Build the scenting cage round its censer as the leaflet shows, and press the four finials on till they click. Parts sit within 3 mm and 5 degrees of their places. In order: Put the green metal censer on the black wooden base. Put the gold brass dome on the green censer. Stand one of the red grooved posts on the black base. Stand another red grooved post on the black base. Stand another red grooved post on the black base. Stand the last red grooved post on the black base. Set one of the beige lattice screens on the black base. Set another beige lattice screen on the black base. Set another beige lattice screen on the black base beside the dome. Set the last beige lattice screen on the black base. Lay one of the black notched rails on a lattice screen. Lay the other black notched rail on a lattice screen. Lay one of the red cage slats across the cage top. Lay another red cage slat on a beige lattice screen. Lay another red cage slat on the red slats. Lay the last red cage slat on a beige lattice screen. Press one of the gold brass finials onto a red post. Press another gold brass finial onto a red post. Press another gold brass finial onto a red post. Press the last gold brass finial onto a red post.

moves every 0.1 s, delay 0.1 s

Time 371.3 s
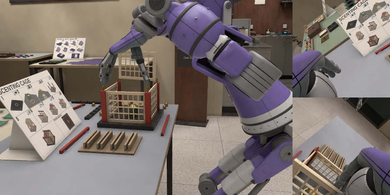C515 R487543625492600498481496402002t515536625i523554626m507553626r490541561e552532668 L483543452500600500598500482096t515512623i521394624m504394625r487393622e562538422

hold
hold
R501500499500499500500
R501501499500498500500
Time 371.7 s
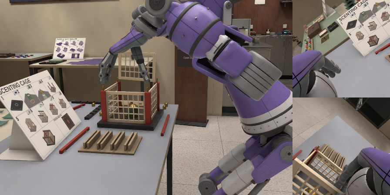C515 R487543624492600498481496402002t515536625i523554626m507552625r490541561e552532668 L483543452500600500598500482096t515512623i521394624m504394625r487393622e562538422

hold
R500501500
R500504500
R500507500
